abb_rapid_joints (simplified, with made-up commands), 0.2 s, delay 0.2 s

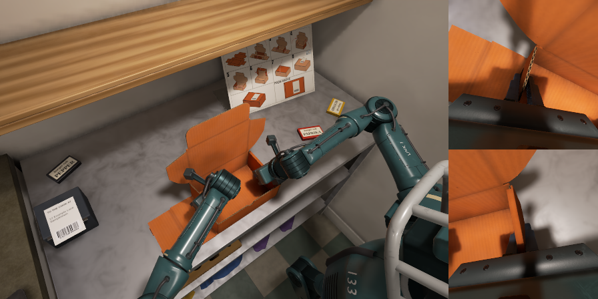R joints 104 33 -100 118 68 -84 95, 474 -101 24, 51 -7 -86, -14 -99 0, 9. L joints 92 31 -86 103 71 -91 77, 515 109 18, 37 6 -93, 11 -99 -2, 15. Torso joints 259. Base. Camera 218 325 751, 44 -44 -79, -67 -74 4
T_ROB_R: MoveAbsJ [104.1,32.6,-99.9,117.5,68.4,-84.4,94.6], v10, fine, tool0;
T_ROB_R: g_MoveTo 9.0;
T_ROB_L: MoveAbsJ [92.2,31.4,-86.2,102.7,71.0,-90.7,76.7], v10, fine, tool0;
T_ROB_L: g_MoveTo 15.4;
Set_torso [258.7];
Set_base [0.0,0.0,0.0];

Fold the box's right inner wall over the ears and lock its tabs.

T_ROB_R: MoveAbsJ [103.5,32.1,-101.2,118.3,65.7,-84.4,96.4], v30, fine, tool0;
T_ROB_R: g_MoveTo 0.0;
T_ROB_L: MoveAbsJ [98.3,30.5,-81.5,91.8,87.5,-97.0,60.4], v300, fine, tool0;
T_ROB_L: g_MoveTo 23.4;
Set_torso [257.5];
Set_base [0.0,-0.1,0.0];
